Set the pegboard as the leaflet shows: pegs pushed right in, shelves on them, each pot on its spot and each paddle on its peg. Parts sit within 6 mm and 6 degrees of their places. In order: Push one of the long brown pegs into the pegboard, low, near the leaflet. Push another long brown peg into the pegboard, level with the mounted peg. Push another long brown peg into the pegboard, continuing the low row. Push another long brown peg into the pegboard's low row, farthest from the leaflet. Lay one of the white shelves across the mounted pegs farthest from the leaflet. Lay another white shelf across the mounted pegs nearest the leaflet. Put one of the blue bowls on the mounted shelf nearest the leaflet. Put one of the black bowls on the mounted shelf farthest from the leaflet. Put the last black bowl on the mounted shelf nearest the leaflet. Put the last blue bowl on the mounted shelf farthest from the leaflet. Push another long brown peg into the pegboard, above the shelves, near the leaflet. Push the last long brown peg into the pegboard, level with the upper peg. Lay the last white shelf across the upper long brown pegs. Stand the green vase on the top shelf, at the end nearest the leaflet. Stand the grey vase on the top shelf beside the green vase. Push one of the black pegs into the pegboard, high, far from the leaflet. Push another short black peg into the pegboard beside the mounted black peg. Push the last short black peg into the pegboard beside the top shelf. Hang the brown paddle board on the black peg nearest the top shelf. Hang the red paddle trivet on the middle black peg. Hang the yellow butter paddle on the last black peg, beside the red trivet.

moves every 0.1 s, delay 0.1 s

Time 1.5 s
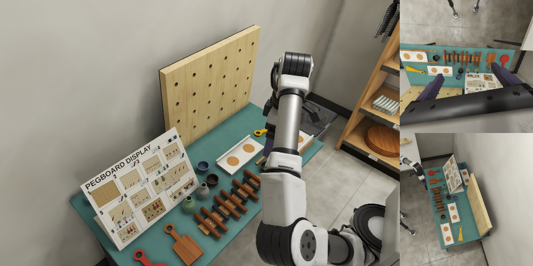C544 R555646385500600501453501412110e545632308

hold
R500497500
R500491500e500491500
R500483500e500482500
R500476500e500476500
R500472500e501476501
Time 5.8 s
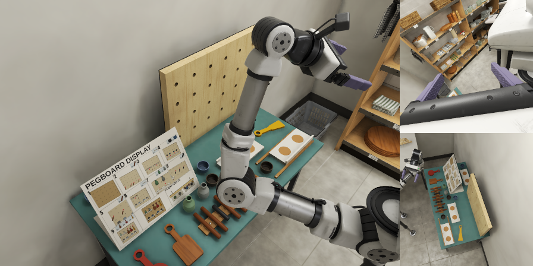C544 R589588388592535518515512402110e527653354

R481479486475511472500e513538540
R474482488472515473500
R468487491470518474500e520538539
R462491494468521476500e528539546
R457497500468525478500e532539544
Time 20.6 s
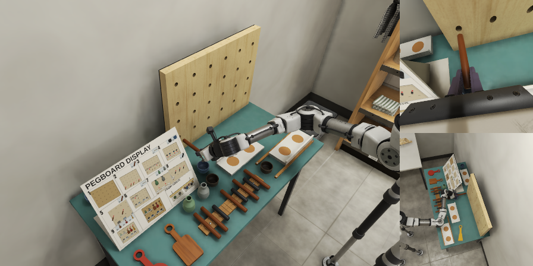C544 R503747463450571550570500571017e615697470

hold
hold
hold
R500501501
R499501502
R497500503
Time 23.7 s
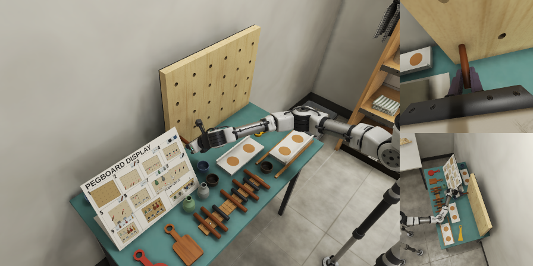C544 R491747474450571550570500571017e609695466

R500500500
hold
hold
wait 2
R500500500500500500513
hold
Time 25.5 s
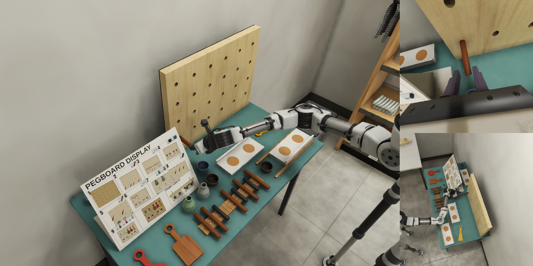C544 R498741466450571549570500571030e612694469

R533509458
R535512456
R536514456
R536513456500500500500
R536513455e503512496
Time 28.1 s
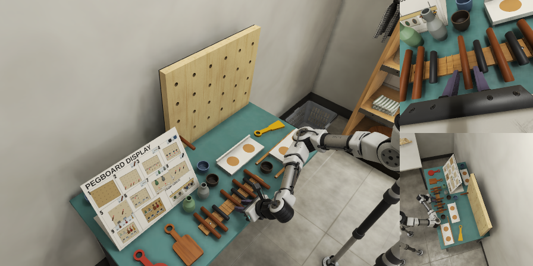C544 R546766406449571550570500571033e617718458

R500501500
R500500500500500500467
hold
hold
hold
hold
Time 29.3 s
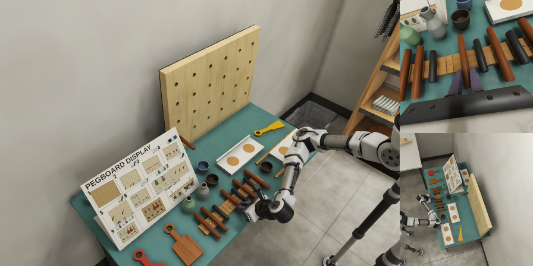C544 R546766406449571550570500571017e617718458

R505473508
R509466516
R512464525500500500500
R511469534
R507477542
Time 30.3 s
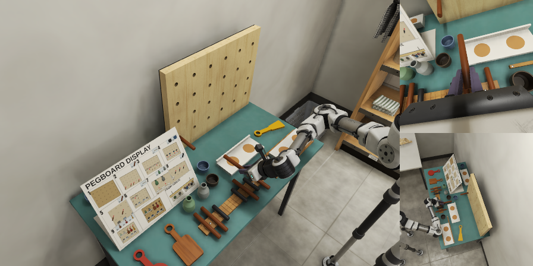C544 R549746441449571549570500572017e638702478

R493500557
R493500557
R493500557
R492500557
R492500556
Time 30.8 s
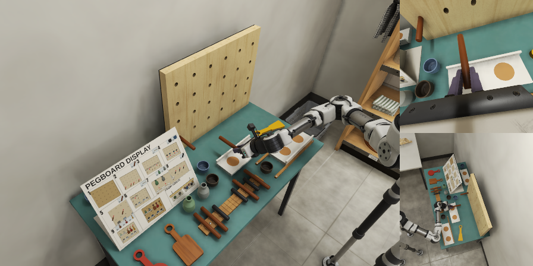C544 R545746471449571549570500571017e654694484

R491500554
R490501550500499500500
R488501541
R487502531
R488502519
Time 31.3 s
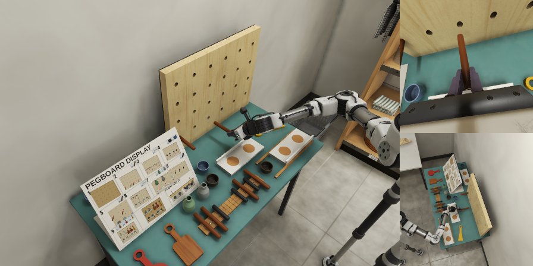C544 R539747496449571549569500572017e658689486

R491502510
R495501504
hold
hold
hold
R500499500
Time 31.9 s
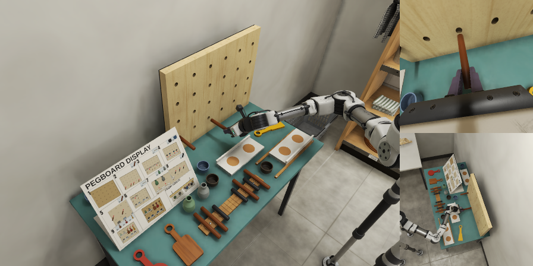C544 R536747500449571549569500572017e655689485

R498499501
R497499503
R496499504
R496499504
R495499504
R495500504
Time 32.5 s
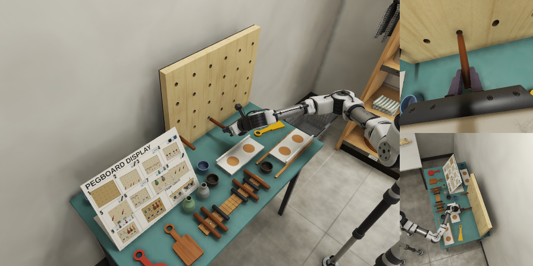C544 R535747501449571549569500572017e653689485

R496500504
R496500504
R496499504
R496499504
R496500504
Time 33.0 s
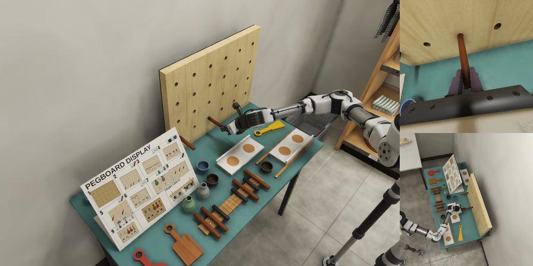C544 R532747503449571549569500572017e651688485

R496500504
R496500504
R496499504
R496499504
R495500504
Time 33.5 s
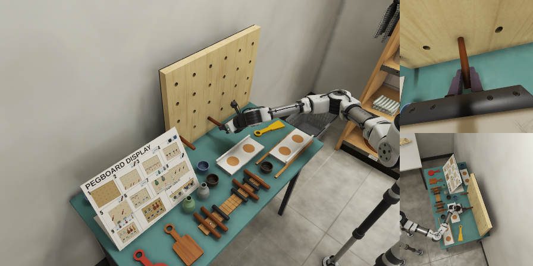C544 R530747506449571549569500572017e649688485

R495500505
R496500504
R496499504
R495499504
R495499504
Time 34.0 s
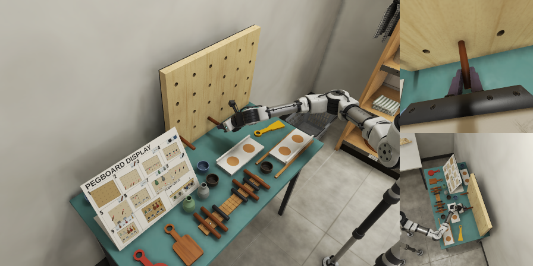C544 R528747508449571549569500572017e647688485

R496500504
R496499504
R496499504
hold
R500500500
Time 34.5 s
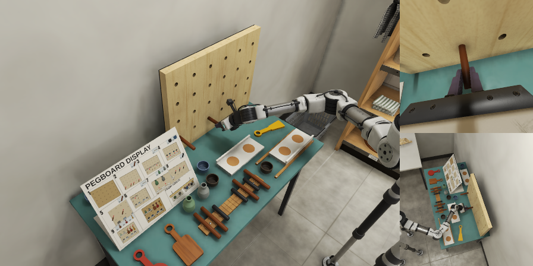C544 R526747510449571549570500572017e645687484

hold
hold
hold
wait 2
R500499500500500500515
hold
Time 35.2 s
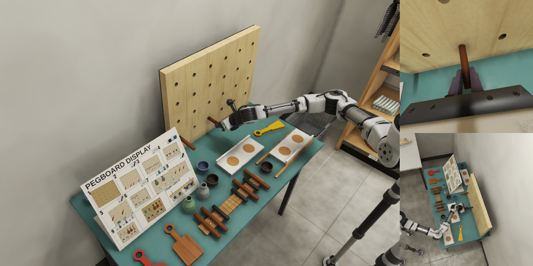C544 R526747510449571549570500572017e645688485

hold
R500500500
hold
hold
hold
hold
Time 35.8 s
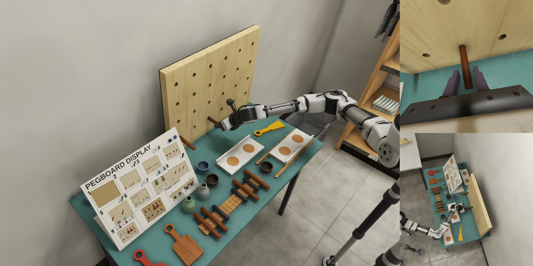C544 R526747510449571549570500572032e645688485

R502497498
R504493496
R508487491
R513484485
R517485477
R520488468
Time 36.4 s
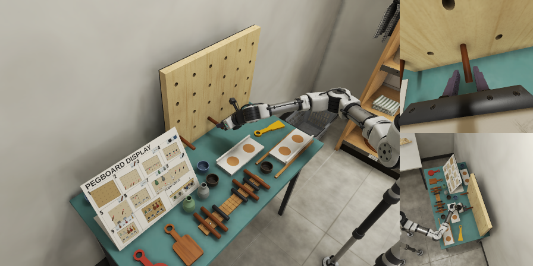C544 R529742506449571549570500572032e649686486

R523494459
R526499453
R525504450
R522506449
R518510447
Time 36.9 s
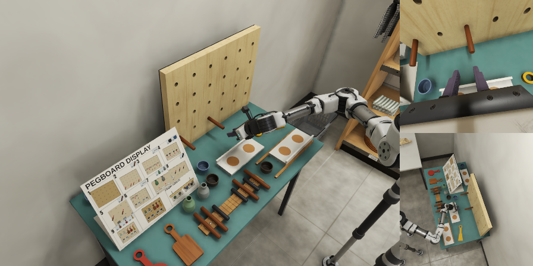C544 R542739485449571549569500572032e657687486

R516513446
R514515446
R514515446
R514515447
R514515447
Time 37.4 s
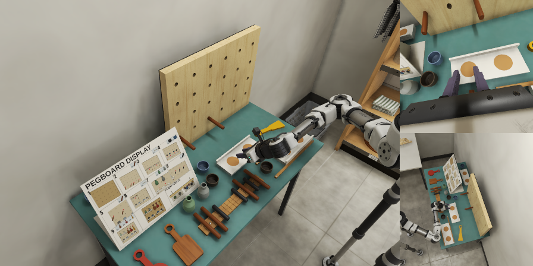C544 R550745457449571549569500572032e652694484

R513515447
R513515448
R513514451
R512512456
R508509468
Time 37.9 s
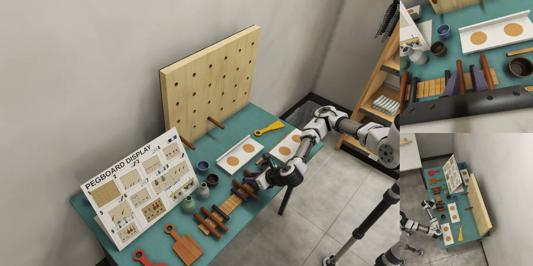C544 R558753430449571549569500572032e639705477

R505505480
R502502491
R501501497
hold
hold
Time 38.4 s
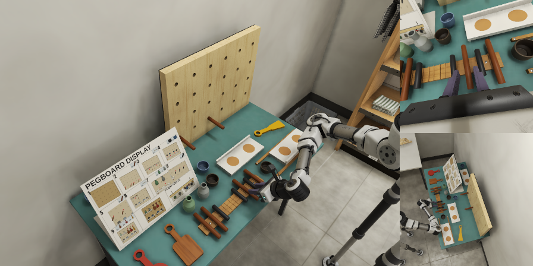C544 R560755420449571549569500572032e633710472

R500503500
R499508500
R499515500
R499519500e504508496
R500520499e504509496
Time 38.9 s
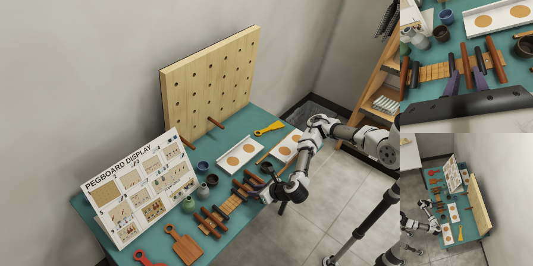C544 R560760420449571549569500572032e633711472

R500518500
R500513500
R500507500
R500503500
hold
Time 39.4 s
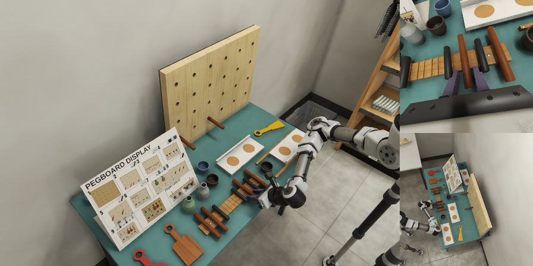C544 R560766420449571549569500572032e634714471

hold
R500500500500500500468
hold
hold
hold
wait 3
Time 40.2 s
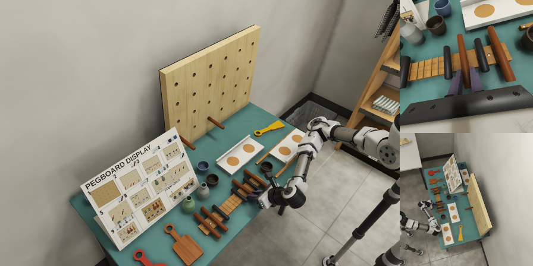C544 R560767420449571549569500572017e634714471

hold
R500496500
R500490500
R500481502
R500473505
R500471514500501500500
R500474526
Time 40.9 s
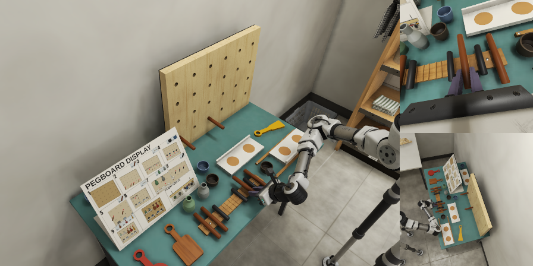C544 R560759421449571549569500572017e634711472

R500483541
R500490551
R500494557
R500495558
R500495558e543479511
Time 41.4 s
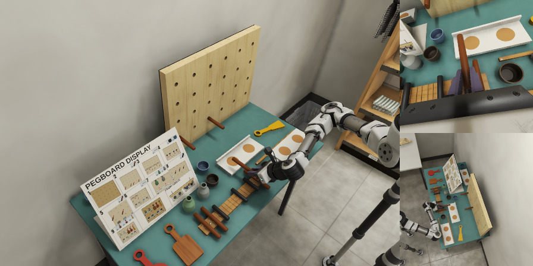C544 R560751442450571549570500571017e649700482

R501495558e540480508
R500495558
R500495557
R500495557
R500495558
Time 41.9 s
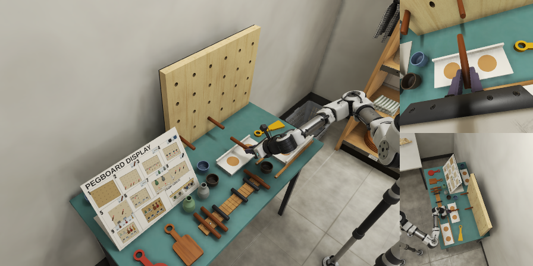C544 R559749473450571549570500571017e668688486

R500495558
R500496556
R498496554
R495496551
R492499543
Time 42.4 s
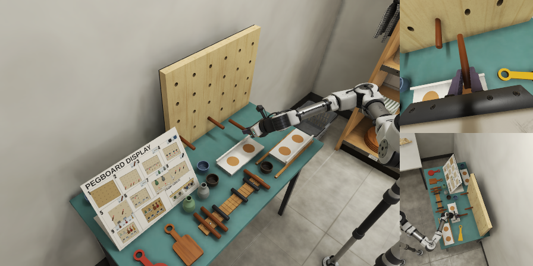C544 R559747502450571549570500571017e675680486

R489501532
R489502520
R491501511
hold
hold
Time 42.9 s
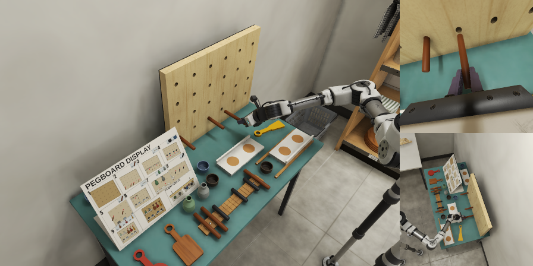C544 R554747517450571549570500571017e671678487

hold
R499500501500499500500
R498500502
R497500503
R496500503
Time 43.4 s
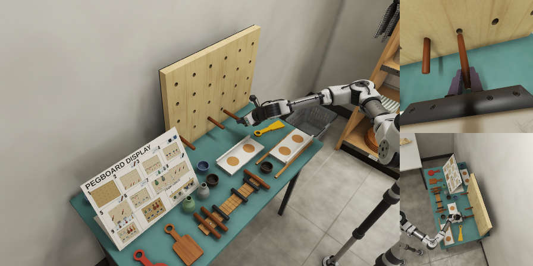C544 R553747518449571549570500572017e670677487

R496500504
R496500504
R496500504
R495500504
R495500504
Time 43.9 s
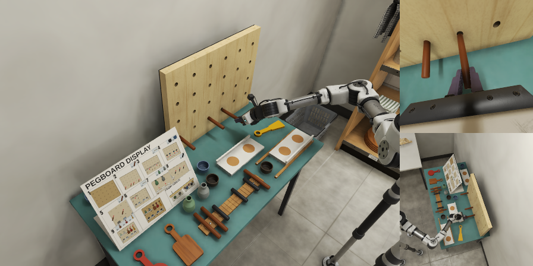C544 R551747520449571549570500572017e668677487

R496500504
R496500504
R495499506
R500500500
hold
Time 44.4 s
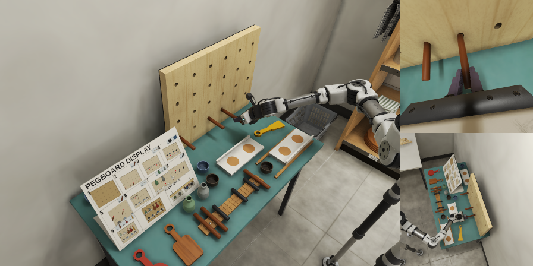C544 R550747521450572548569500572017e666677488

hold
hold
R500500501
hold
R501500501
R502500499
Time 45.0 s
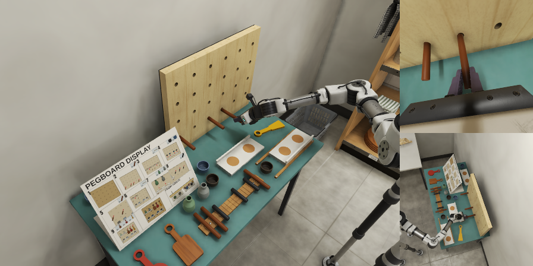C544 R550747521449571549569500572017e667677488

R503500497
R506500494
R507500493
R506500494
R504500496
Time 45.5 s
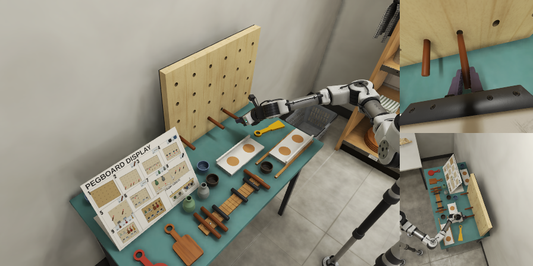C544 R552747519449571549569500572017e669677487

hold
R501500499
hold
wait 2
R499500501
R498500502
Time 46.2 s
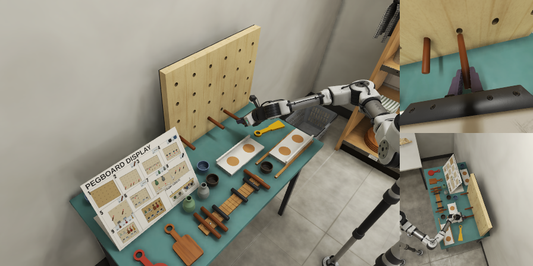C544 R553747518449571549570500572017e670678487

R497500504
R496499505
R496499505
R496500504
R496500504
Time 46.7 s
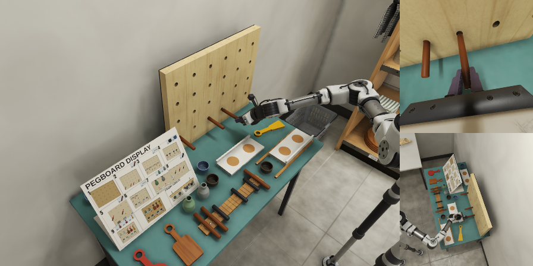C544 R552747520449571549570500572017e668677487

R496500504
R496499504
R496499504
R496500504
R495500505
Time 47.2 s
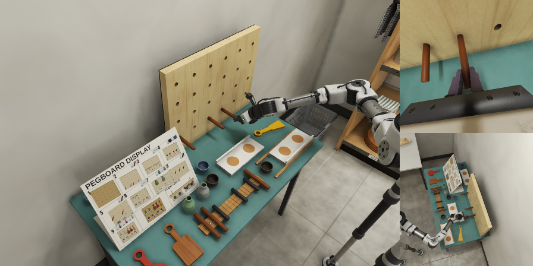C544 R549747522449571549570500572017e666677488

R495500504
R496500504
R496500504
R496499504
R496499504
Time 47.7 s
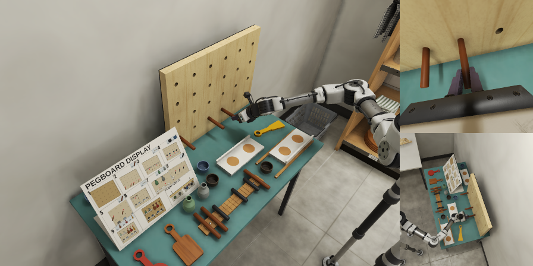C544 R547747524449571549569500572017e664677488

R496500505
R495500505
R495500504
R496500504
R496500504
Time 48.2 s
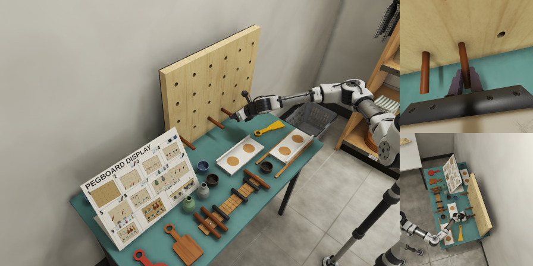C544 R545747527449571549570500572017e661677488

R496499504
R496499504
R500500500
hold
hold
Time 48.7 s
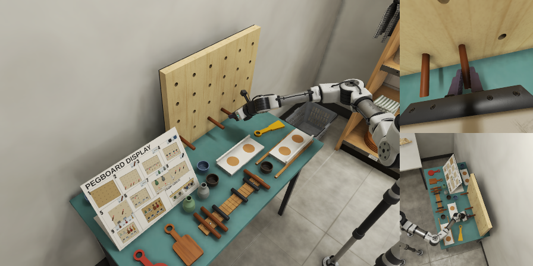C544 R544747528449571549569500572017e660677488

hold
hold
hold
R500500500500500500515
hold
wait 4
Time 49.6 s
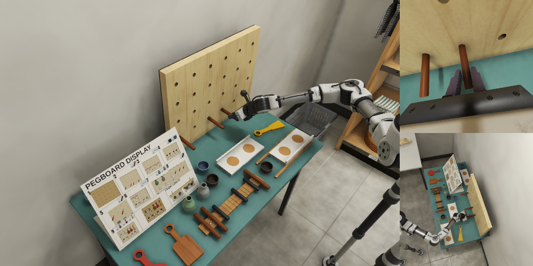C544 R544747528449571549570500572030e660677488

hold
hold
R502496499
R505492496
R509487491
R512484484
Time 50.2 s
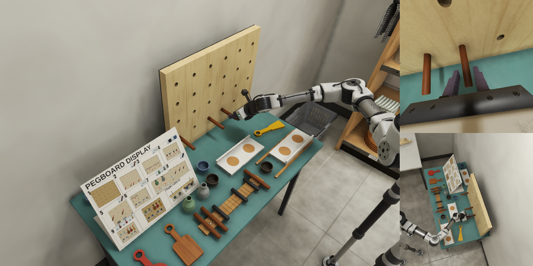C544 R545745526449571549570500572032e661676488

R517485475
R521488466
R523494457
R524499451
R522504447
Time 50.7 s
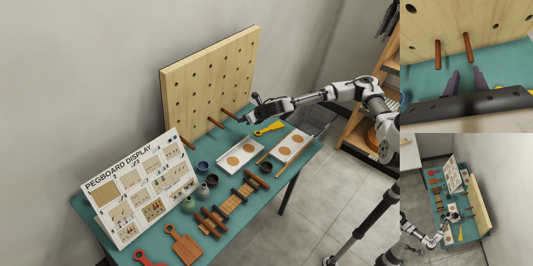C544 R555739510449571549570500572032e672673487

R519507446500501500500
R516511446
R513513446
R512515445
R511515445
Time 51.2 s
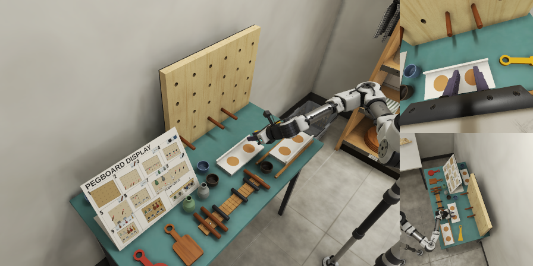C544 R564743482449571549570500571032e677679486

R511515444
R511515445
R511515445
R511514445e473530494
R510513449e472531491
